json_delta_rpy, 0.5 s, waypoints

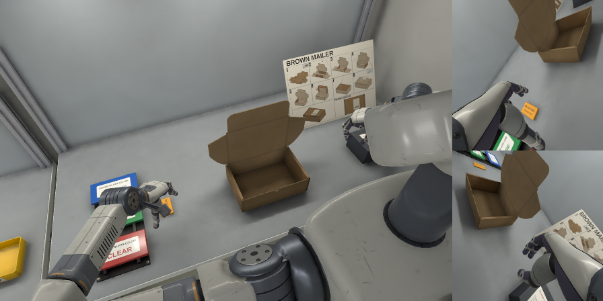R 454 -300 162, 0 0 -100, 80 60 0, 31, tips 15 24 125, 24 70 125, 6 70 125, -10 41 66, -22 39 60. L 451 369 114, 1 -3 -100, -80 60 -2, 96, tips 15 12 123, 24 -105 124, 6 -106 125, -10 -40 67, -22 -39 60. Base. Camera -62 303 868, 65 -18 -74, -33 -94 -5

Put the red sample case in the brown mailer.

{"right": {"position": {"x": -10.3, "y": -57.5, "z": 10.0}, "rotation": {"roll": 0.1, "pitch": -0.1, "yaw": -11.4}, "grip": 0.33, "thumb": {"thumb_x": 0.3, "thumb_y": 0.5, "thumb_z": 0.0}, "index": {"index_x": 0.0, "index_y": 0.0, "index_z": 0.4}, "middle": {"middle_x": 0.0, "middle_y": -0.5, "middle_z": 0.2}, "ring": {"ring_x": 0.0, "ring_y": 0.0, "ring_z": 0.1}, "little": {"little_x": 0.2, "little_y": 0.0, "little_z": 0.0}}, "left": {"position": {"x": -19.2, "y": 94.3, "z": -2.0}, "rotation": {"roll": 1.2, "pitch": 0.9, "yaw": 20.8}, "thumb": {"thumb_x": 0.1, "thumb_y": 0.0, "thumb_z": 0.1}, "index": {"index_x": 0.0, "index_y": 0.5, "index_z": 0.3}, "middle": {"middle_x": -0.1, "middle_y": -0.2, "middle_z": 0.0}, "little": {"little_x": 0.4, "little_y": -0.5, "little_z": -0.4}}}
